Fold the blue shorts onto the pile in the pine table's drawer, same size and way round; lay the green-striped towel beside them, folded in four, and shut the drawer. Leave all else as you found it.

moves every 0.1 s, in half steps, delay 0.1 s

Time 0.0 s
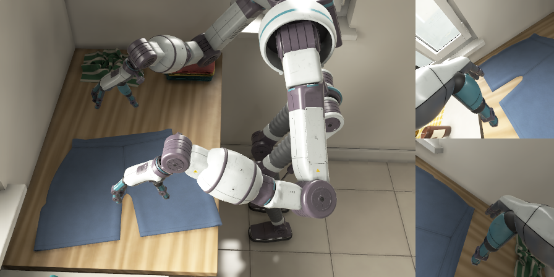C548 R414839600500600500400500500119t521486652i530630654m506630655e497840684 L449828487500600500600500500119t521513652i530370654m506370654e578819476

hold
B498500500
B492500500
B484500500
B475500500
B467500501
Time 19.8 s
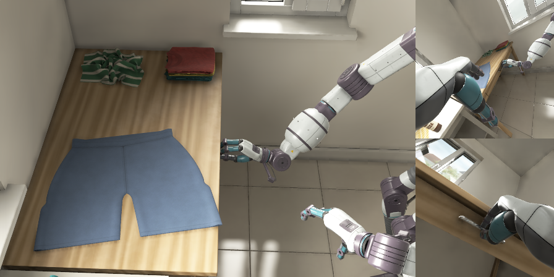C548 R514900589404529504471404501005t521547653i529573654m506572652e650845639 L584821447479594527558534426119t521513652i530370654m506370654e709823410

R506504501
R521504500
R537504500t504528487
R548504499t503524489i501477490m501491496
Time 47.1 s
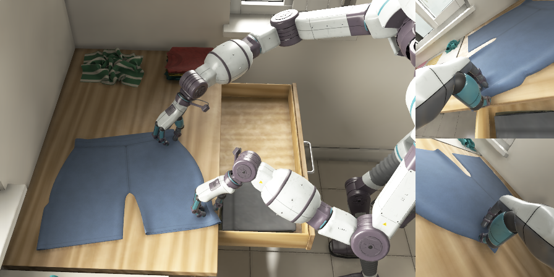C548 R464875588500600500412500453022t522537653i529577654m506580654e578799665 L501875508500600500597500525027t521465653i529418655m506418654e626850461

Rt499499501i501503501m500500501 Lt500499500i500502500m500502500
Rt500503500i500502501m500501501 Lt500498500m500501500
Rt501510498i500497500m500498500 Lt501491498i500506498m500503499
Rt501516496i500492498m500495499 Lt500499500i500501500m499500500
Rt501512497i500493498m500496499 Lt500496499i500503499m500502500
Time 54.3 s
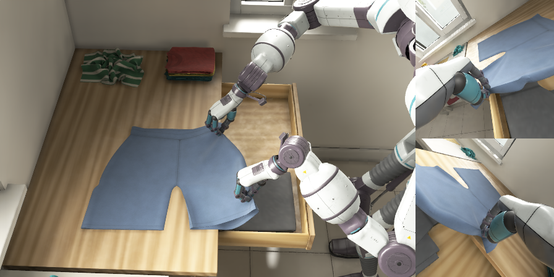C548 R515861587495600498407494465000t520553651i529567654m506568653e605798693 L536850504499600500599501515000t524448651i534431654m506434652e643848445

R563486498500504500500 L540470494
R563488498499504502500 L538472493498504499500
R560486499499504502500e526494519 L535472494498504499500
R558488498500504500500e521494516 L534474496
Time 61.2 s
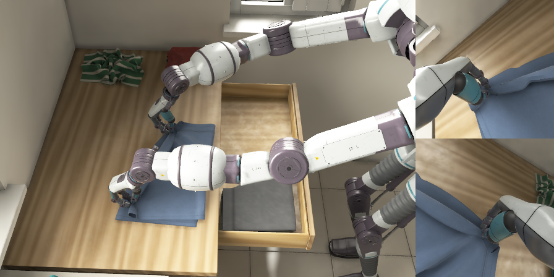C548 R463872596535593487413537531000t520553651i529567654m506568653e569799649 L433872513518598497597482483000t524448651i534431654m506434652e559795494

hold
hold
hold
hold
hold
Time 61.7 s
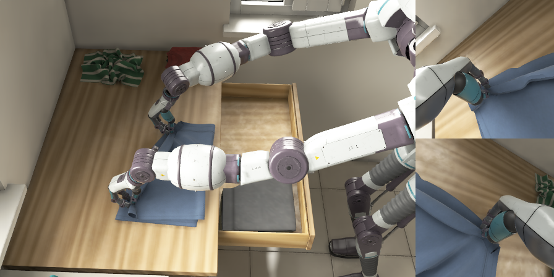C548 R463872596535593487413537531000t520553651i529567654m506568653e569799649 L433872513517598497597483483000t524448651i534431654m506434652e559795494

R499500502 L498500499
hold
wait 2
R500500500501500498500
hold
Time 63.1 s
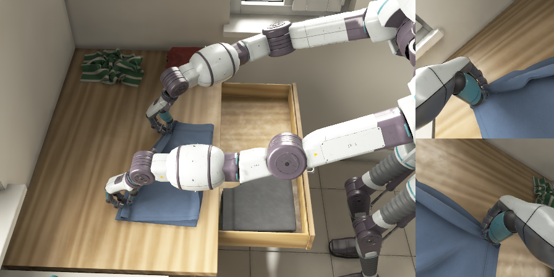C548 R460872597530595489411532532006t521547651i529573653m506575653e569799648 L428872512511599498598489483007t522453651i530427654m506425654e559794495

R486500501502500508500t500494500i500504500m500503500 L484500496502500513500t500506500i500496500m500497500
R484500500502500508500t500499500 L483502498502500513500t500501500
R484500500503500511500 L480502491502500513500t500499500m500501500
R482498499505500512500 L477498492503500515500
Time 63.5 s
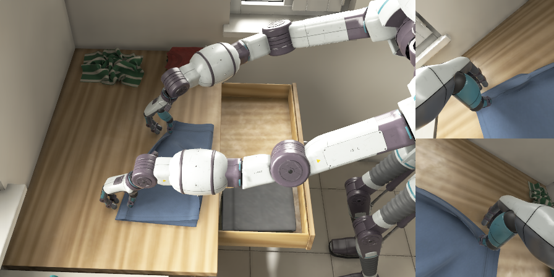C548 R457871597525596491409526533031t521532653i529584654m506584654e569798648 L425871511502600499598498483031t522468653i530416654m506416654e561797492

R483498502505500512500 L478498490503500515500
R486494501504498509500t500496500i500504500m500504500 L485494494502500513500t500503500i500497500m500496500
R490486501501494507500t500493500i500507500m500507500 L490476497501498507500t500507500i500493500m500493500
R496476503500490504500 L500460500t500507500m500493500
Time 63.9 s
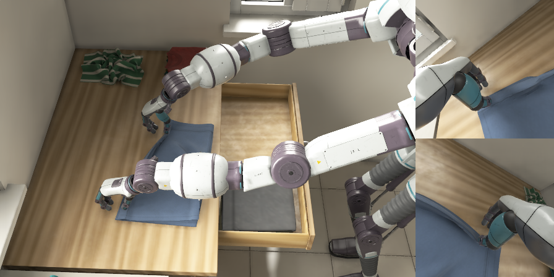C548 R453871597518598494407518533033t521532653i529585654m506585654e569798648 L421871509493600501598507483032t522468653i530416654m506416655e561798492

R501470503500488504500 L511450501501498498500
R505464503500486504500 L521446503501496498500e520528461
R507462504499484502500 L530442503499496497500e524534456
R511460509499482502500 L540442502499496497500
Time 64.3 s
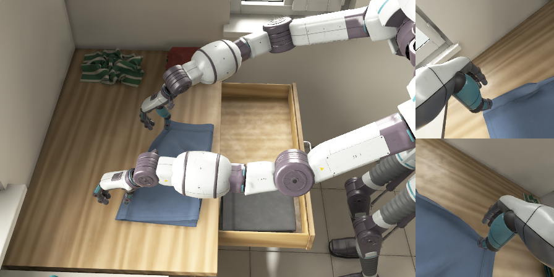C548 R453865597515599496404515525045t521526653i529590654m506591654e570797652 L422862510492600501598508485045t522474653i530410654m506409655e564802486

R517460511498480504500 L550444505
R522460519500478504500e519482552 L559448505502496496500
R526460519500478504500 L569450508500496496500
R531464522500478504500 L576456508500496496500
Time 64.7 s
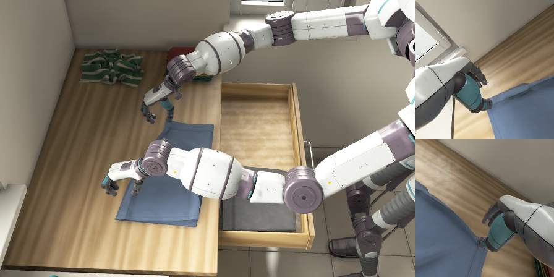C548 R455857600513599497402513512045t521526653i529591654m506591654e572794661 L431850510493600501599507487045t522475653i530409654m506409655e571811478

R537470525498478504500 L580460508500496496500
R539472528498476504500 L585464508500496496500
R541476529498476504500 L586468509500496496500
R543480530498476504500 L589474508500496496500
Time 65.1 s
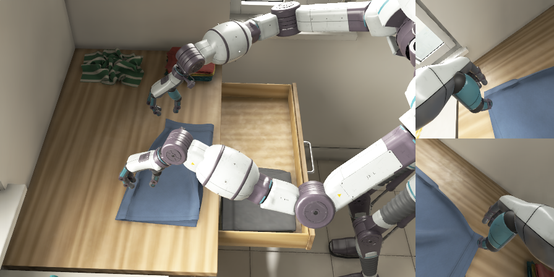C548 R462851605509600499401509496045t521526653i529591654m506591654e579791672 L447842512494600501599506491045t522475653i530409654m506409655e580820470

R543482530498476504500 L589476508498496495500
R543484530498476504500 L589480508498496495500
R544488529500476504500 L588482510500496496500
R543490530500478504500e539482549 L586486509500496496500e536524476
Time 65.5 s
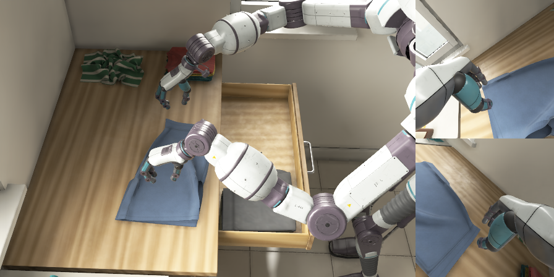C548 R471847611506600500402506479045t521526653i529591654m506591654e587790683 L466836514496600500600504494045t522475653i530409654m506409655e589827465

R541492529499478502500 L582486509500496496500
R539494528499480502500 L578490509498496495500
R538496523499480502500 L574492507498496495500
R535496524499482502500 L570494506500496496500
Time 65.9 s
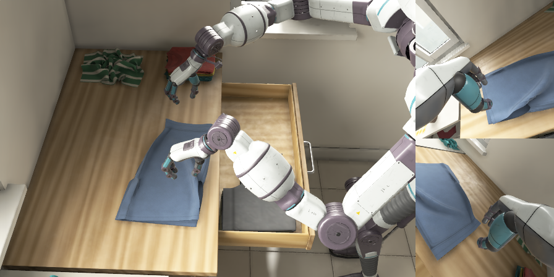C548 R479845616503600500407503464045t521526653i529591654m506591654e595787692 L482834516497600500600503497045t522475653i530409654m506409655e597833461

R531498522499484502500 L562492507500496496500
R528498520499486502500 L556496506
R524498515499488502500 L547496505500498496500
R518500512499490502500 L535500503
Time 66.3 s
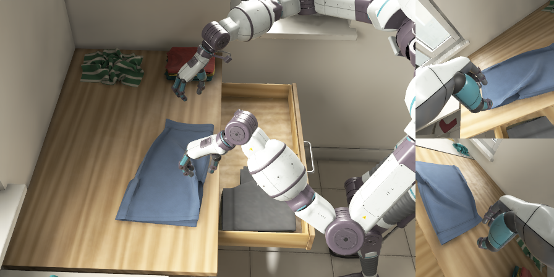C548 R485844621501600501411501454045t521526653i529591654m506591654e602785698 L496832517498600500600502499045t522475653i530409654m506409655e603836459

L516498500
hold
hold
hold
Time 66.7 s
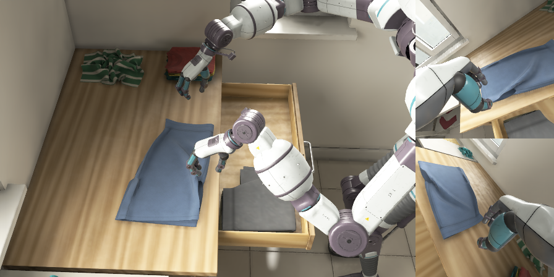C548 R488844623500600500414500450045t521526653i529591654m506591654e604784700 L500832517500600500600500500045t522475653i530409654m506409655e605837458

hold
B500503500
B500508500
B500514500
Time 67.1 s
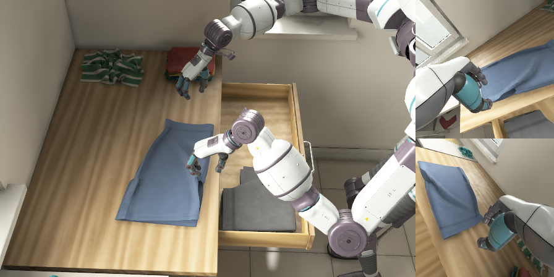C548 R488844622500600500413500450045t521526653i529591654m506591654e604784700 L500832517500600500600500500045t522475653i530409654m506409655e605837458

B501520500
R500498496 B501526500
B501531500
B501535500
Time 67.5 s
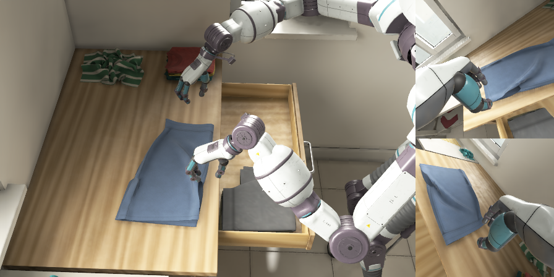C548 R488844615500600500413500450045t521526653i529591654m506591654e604784693 L500832510500600500600500500045t522475653i530409654m506409655e605837451

B501537500
B501538500
B501538500
B501537500
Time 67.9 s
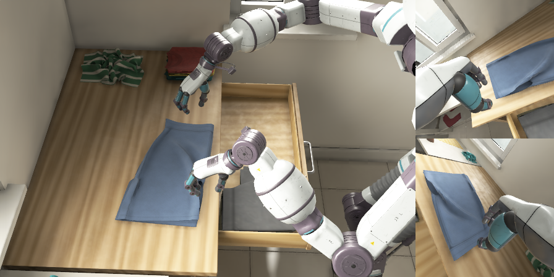C548 R487844600500600500413500450045t521526653i529591654m506591654e604784678 L500832495500600500600500500045t522475653i530409654m506409655e605837436

B501535500
B501532501
L501500503 B501528501
B500523500
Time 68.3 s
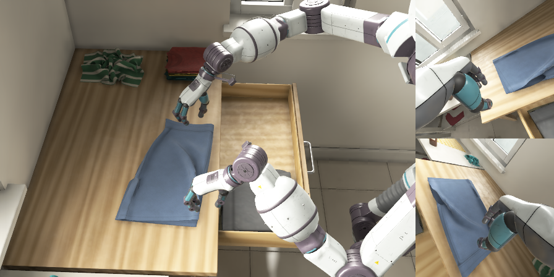C548 R487844586500600500414500450045t521526653i529591654m506591654e603784664 L499832480500600500600500500045t522475653i530409654m506409655e604837422

B500517500
B500510500
hold
hold
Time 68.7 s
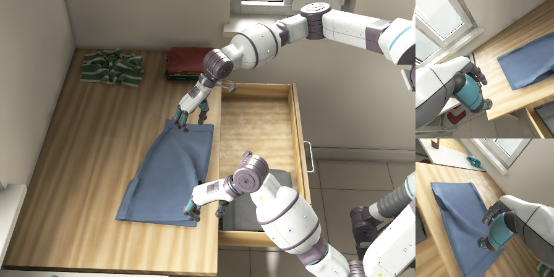C548 R487844578500600500414500450045t521526653i529591654m506591654e603784656 L500832473500600500600500500045t522475653i530409654m506409655e604837414

R500502504 L501500503 B500500500
R498504508500492500500t500496500i500504500m500504500 L512498500
R498504512500486500500t500495500i500505500m500505500 L523496495
R497506519499480502500 L536496493
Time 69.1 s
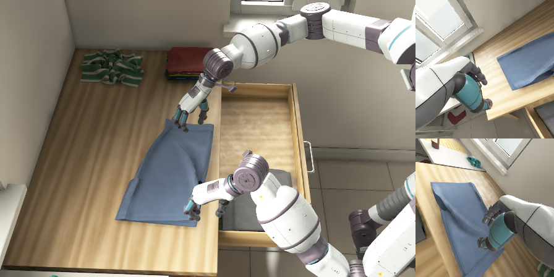C548 R487845579500600500414500448047t521525653i529592654m506592654e603784656 L500832473500600500600500500045t522475653i530409654m506409655e605838414

R497508526497476501500 L541496495
R496512532497472501500 L548494497
R492512535497468501500 L550494496
R492514535500466500500 L554494493
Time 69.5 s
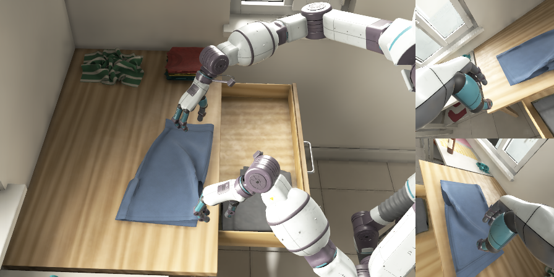C548 R486846583499600499424499435054t521521653i530595654m506596654e604784657 L508831472500600500600500500045t522475653i530409654m506409655e610839411

R494514536500464500500 L557494492
R493514537500464500500 L559492492
R494514540497464501500 L561492493
R493514537497464501500 L560492494
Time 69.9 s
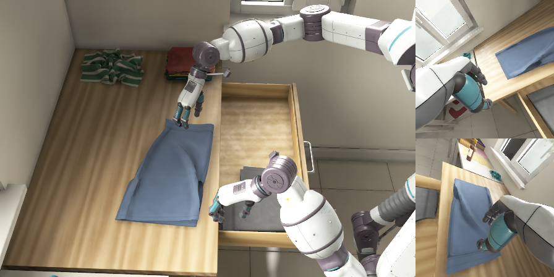C548 R484849590499600498442498418054t521521653i530595654m506596654e602786655 L520829470500600500600500500045t522475653i530409654m506409655e616842408

R493514537499464502500 L558494493
R492514535500466500500e471500477 L557494492
R493512533500468500500 L554494493
R494510531500470500500 L550494493
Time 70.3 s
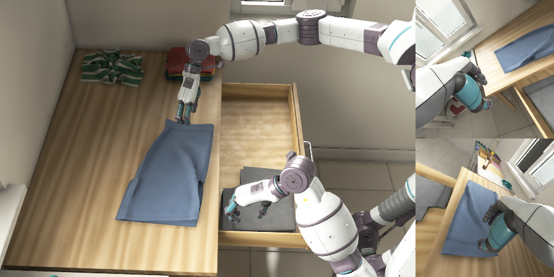C548 R483852598499600496464496407054t521521653i530595654m506596654e598788651 L532828469499600500600501500045t522475653i530409654m506409655e623843405

R496512528500472500500 L544496495
R495510525500476500500 L537496495
R494506519500482500500 L531496497
R496504511500490500500 L520498497
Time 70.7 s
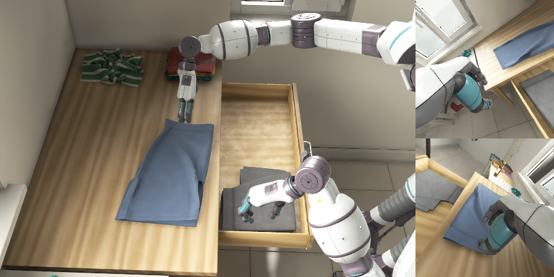C548 R482854604499600494483494402055t521521653i530595654m506596654e592788646 L541827468500600500600500500045t522475653i530409654m506409655e629844402

R500502504
hold
hold
hold
R498526499
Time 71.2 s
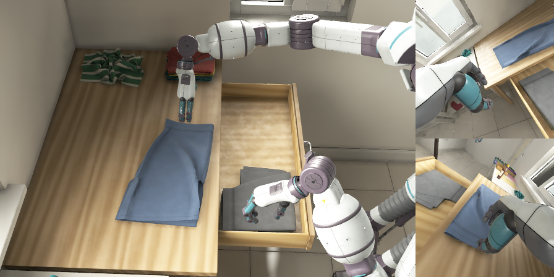C548 R482854605499600494488494401055t521521653i530595654m506596654e590788644 L543826468500600500600500500045t522475653i530409654m506409655e630844402

R497550501
R499564502
R496554503
R498548504
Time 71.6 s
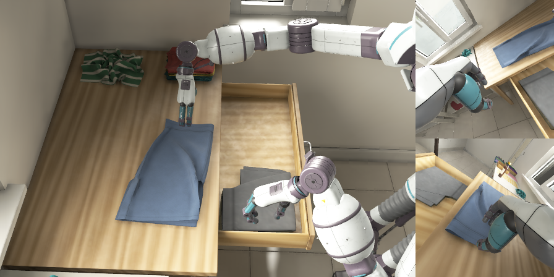C548 R482862605499600494488494401055t521521653i530595654m506596654e590791642 L543827468500600500600500500045t522475653i530409654m506409655e630844402

R500546500e492510486 L500500500
R499540502
R497532501
R500530500
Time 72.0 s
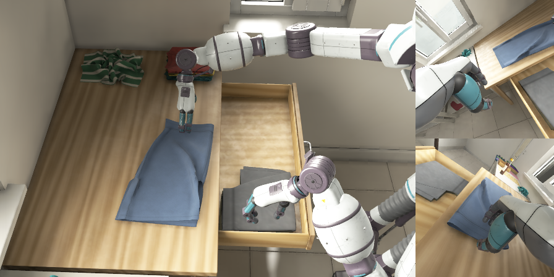C548 R481871606499600494488494401055t521521653i530595654m506596654e588794639 L543826468500600500600500500045t522475653i530409654m506409655e630844402

R500524500
R499512502
hold
Rt500499501m500500501
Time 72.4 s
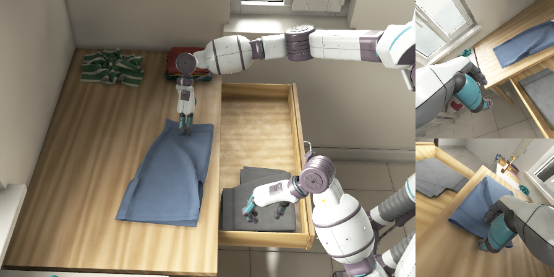C548 R481875606499600494488494401054t521521653i529595654m506596654e587795637 L543826468500600500600500500045t522475653i530409654m506409655e630844402

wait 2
Rt500501500
Rt500506499i500497500m500498499
Rt501516498i500490499m500495499
R500506500t502527494i500483497m500491498
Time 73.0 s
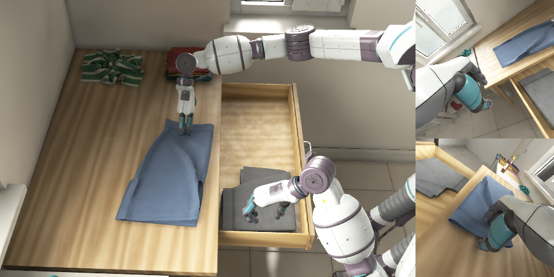C548 R481875606499600495488495401053t522521653i529595654m506595654e587795637 L543826467500600500600500500045t522475653i530409654m506409655e630844402

R500506500t503531492i500480496m500488498
Rt501517496i500486498
Rt500501501i500495500m500494500
Rt498491504i500502501m500497501
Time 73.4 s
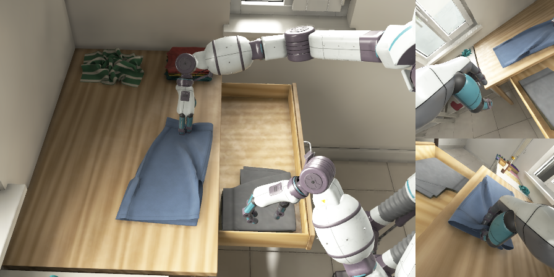C548 R481875605499600494488494401009t524551647i529577652m506584652e587796637 L543826467500600500600500500045t522475653i530409654m506409655e630844402

Rt498489503i500504501m500499501
Rt499491503i500505502m500500501
Rt499490502i500506502m500502501
Rt500490502i500507502m500502501
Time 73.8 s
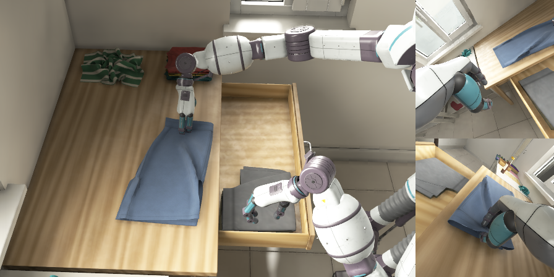C548 R481875605499600494488494401020t522540651i529578653m506583654e587796637 L543826468500600500600500500045t522475653i530409654m506409655e630844402

Rt500492501i500507501m500502501
Rt500495501i501506501m500502501
Rt500500501i501502501m500500501
Rt500504500i501500500
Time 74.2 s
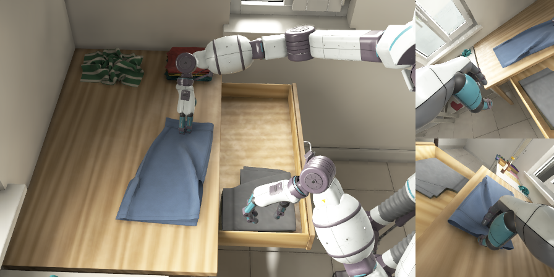C548 R481875606499600494488494401032t522532653i530584654m506585654e588795637 L543826468500600500600500500045t522475653i530409654m506409655e630844402

Rt501510498i500496499m500498499
Rt501514497i500493499m500496499
Rt501512497i499492499m500496499
Rt501516495i499488497m500494499
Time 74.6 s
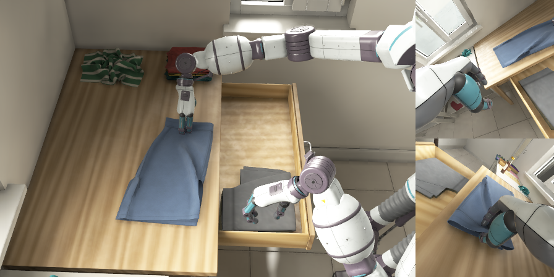C548 R481875605499600494488494401019t522542651i530580654m506582653e587796637 L543826467500600500600500500045t522475653i530409654m506409655e630844402

Rt502520493i500485496m500491498
Rt502520492i500486495m500491497
Rt501515494i500489496m501492498
Rt501516494i500488496m501494499
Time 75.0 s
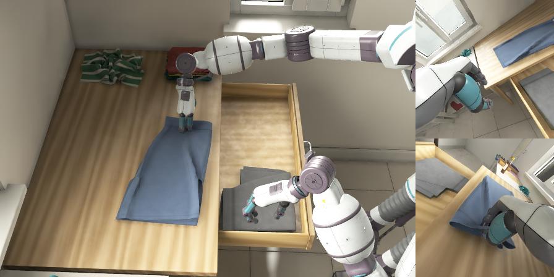C548 R481875605499600494488494401000t523553648i530572652m506575652e587796637 L543826468500600500600500500045t522475653i530409654m506409655e630844402

Ri500487496m500495499
Rt501517493i499485495m500494499
Rt501518492i499484494m500494498
Ri499483494
Rt502519492m500495498
hold
Rt502520492i500483494m500494499
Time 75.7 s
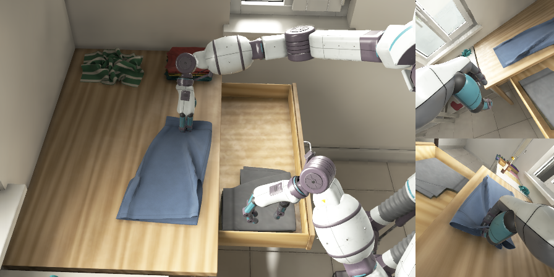C548 R481875605499600494488494401000t523554649i529572653m506570652e587796637 L543826468500600500600500500045t522475653i530409654m506409655e630844402

Ri500482493m500494498
Rt502521491
Ri500481493m501494498
hold
hold
Rt502522490i499480492m500493497
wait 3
R498500499
R499490493
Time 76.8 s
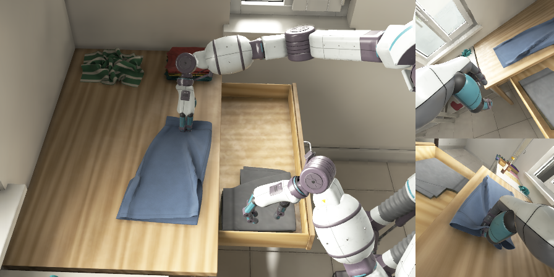C548 R481875605499600494488494401000t523553650i528572654m506569653e587795637 L543826467500600500600500500045t522475653i530409654m506409655e630844402

R498480487
R498470483
R497462480
R497458476t503523490
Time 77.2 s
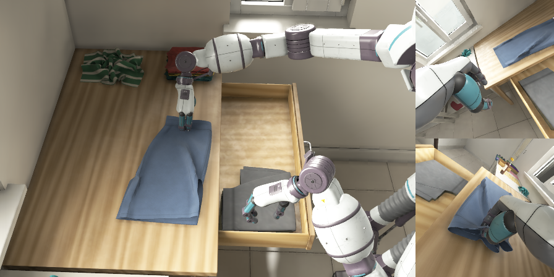C548 R481870603499600495488494401000t522553650i528572654m506568652e588794638 L543826468500600500600500500045t522475653i530409654m506409655e630844402

R496454470
R498454471
R498468483i501479492
R498486495m500494498
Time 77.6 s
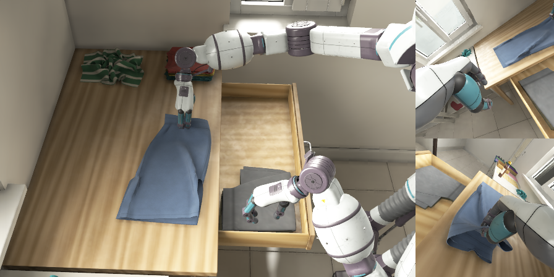C548 R480861597499600495488495401000t523554650i528572654m506568652e588792640 L543826468500600500600500500045t522475653i530409654m506409655e630844402

hold
Rt502524489
Ri499479491
Rm501495497
hold
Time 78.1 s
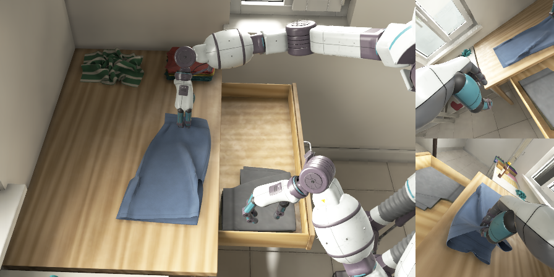C548 R480861597499600494488494401000t523554650i530572654m506566652e588792640 L543826468500600500600500500045t522475653i530409654m506409655e630844402

R502510505
R504526518e498500499
R505538528e498504499
R503536531
R503534527
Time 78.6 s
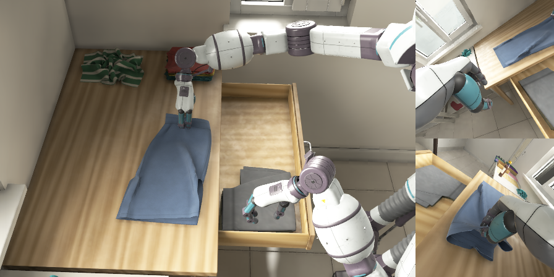C548 R480864600499600494488494401000t523554650i530572654m506566652e588792640 L543826468500600500600500500045t522475653i530409654m506409655e630844402

R502528522
R502524517
R502522513
R501514510t501518492i499483493m500498499
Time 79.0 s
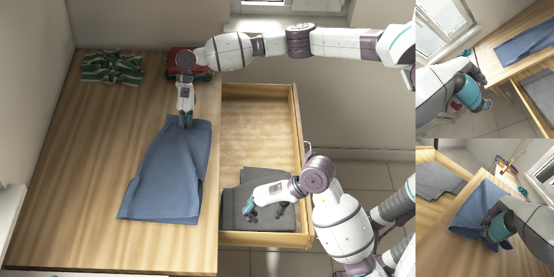C548 R481871605499600494488494401000t523554650i530572654m506566652e588794638 L543826468500600500600500500045t522475653i530409654m506409655e630844402

Rt499495500i500502499m499514502
R500502500t498467504i500522501m499524503
R499500497t499461504i500529501m500528502
R500500496t499465501i500527500
